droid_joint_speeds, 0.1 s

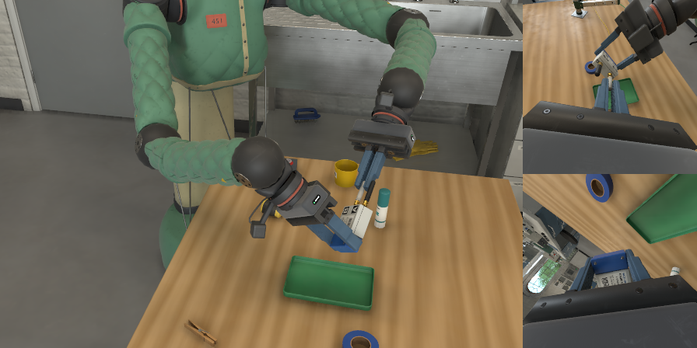R joints 61 18 -16 60 55 -78 89, 1125 -266 156, 53 53 -67, -79 2 -61, 54. L joints 88 12 -83 62 96 -40 154, 1062 -178 215, 43 -70 -58, -90 -42 -16, 7. Torso joints 628. Camera 1659 -738 747, -73 42 -54, 50 87 0

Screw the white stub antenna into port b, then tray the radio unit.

[0.00, 0.00, 0.00, 0.00, 0.00, 0.00, 0.00, 0.60, -0.01, -0.02, 0.01, -0.03, 0.00, 0.00, -0.02, 1.00, 0.000]
